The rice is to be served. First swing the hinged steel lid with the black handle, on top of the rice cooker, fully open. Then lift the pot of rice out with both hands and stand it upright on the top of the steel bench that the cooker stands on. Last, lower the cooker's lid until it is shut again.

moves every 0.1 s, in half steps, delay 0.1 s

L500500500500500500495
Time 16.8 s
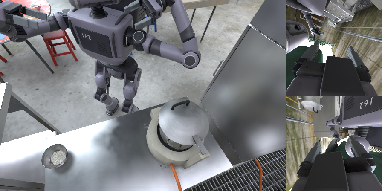C555 R398579398594533508485519597094e328617434 L488579407414526457549523416094e565618392

L503500486498496498500
L507502462498490496484
L513504433497482492500
L519504405493474489496
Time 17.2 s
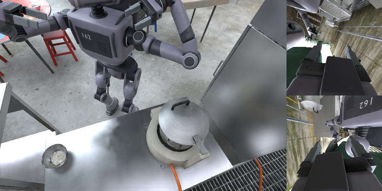C555 R398579398594533508485519597094e328617434 L489580400418528451555520419078e565619390

L524506387491468485500
L527508382491466483500
L529512382493466483500
L529514386493466483500
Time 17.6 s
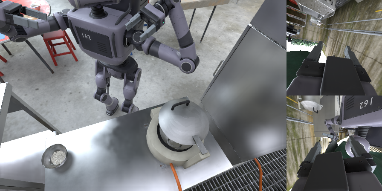C555 R398579398594533508485519597094e328617434 L495581376434533432574509433075e562622387

L528518388493464481500
L530522392493464479500
L531524400496466478500
L531528404498468478500
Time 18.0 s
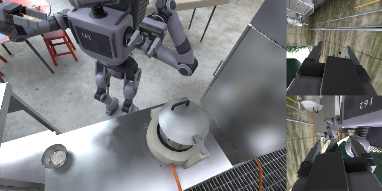C555 R398579398594533508485519597094e328617434 L500586353458538418588494453075e562625386

L533534410500468476500
L532538418500468476500
L532542426502470474500
L531548432504470474500
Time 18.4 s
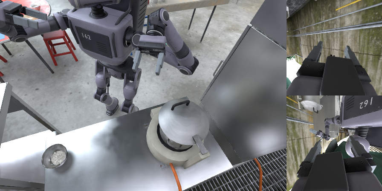C555 R398579398594533508485519597094e328617434 L507594335484544412594478473075e563624388

L530554442506472472500
L530558452508474473500
L529562462510474473500
L528566472512476473500
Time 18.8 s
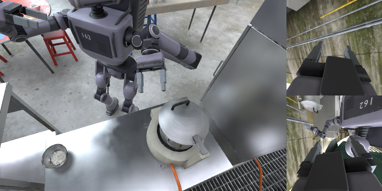C555 R398579398594533508485519597094e328617434 L513606325511550414591461489075e566615393

L525572484514478473500
L525576492516478473500
L524580502518480473500
L521582512520482473500
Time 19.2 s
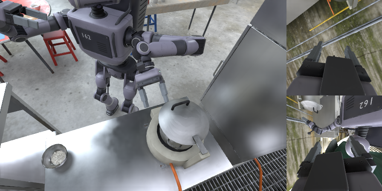C555 R398579398594533508485519597094e328617434 L519622323535554423583444498075e564598396

L522586522522482474500
L520586528524484476500
L519590538526484476500
L519592544526484476500
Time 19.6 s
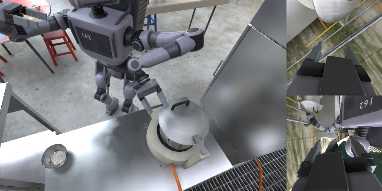C555 R398579398594534508485519597094e328617434 L523641328554557438571429497075e557590390

L518592549526484478500
L516590553526486480500
L512578551523488482500e444488448
L509560541519492485500e447488456
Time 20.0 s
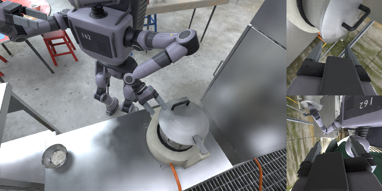C555 R398579398594534508485519597094e328617434 L527660339569556455559420490075e546587378

L504534524511494491500
hold
L502502500
L500500500
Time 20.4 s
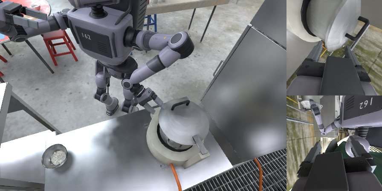C555 R398579398594533508485519597094e328617435 L528664342573555459555418488075e542587375

hold
L508508501
L524520498
L535528493
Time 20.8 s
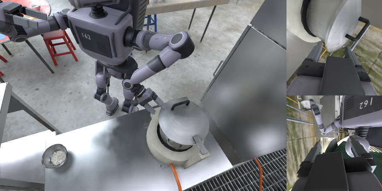C555 R398579398594533508485519597094e328617435 L530666342573555460556418488075e543588375

L539530487500500500494
L531514486504502498500
L517486491506504496486
L502460496511506493500
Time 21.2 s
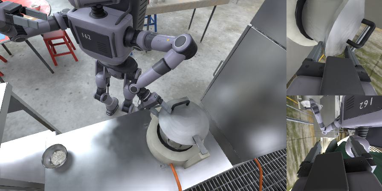C555 R398579398594533508485519597094e328617435 L536669340572556460555418485063e547589378

L502440496517506485491
L503426492521510484500
L507418488523512482493
L509408483526514480500
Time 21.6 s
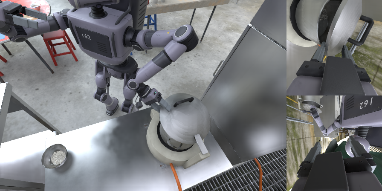C555 R398579398594533508485519597094e328617434 L535655339575555463545416469051e546581383

L510406477528514480500
L510406469526516480500
L513408463526518480500
L515410455525518482500
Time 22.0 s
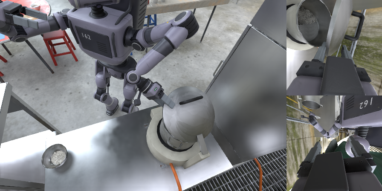C555 R398579398594533508485519597094e328617434 L537636333578551464529420448051e544572390

L520416451525520482500
L524422446523522482500
L530430442523522482500
L535436434523522482500e508508501
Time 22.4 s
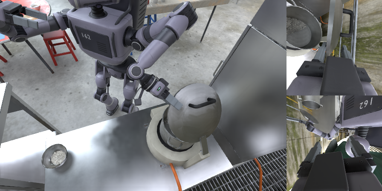C555 R398579398594533508485519597094e328617435 L541620322579549462511429431051e542567393

L535440428521524482503e509514493
L536448420521526484500
L536452416519528483517
L537458410517528485500
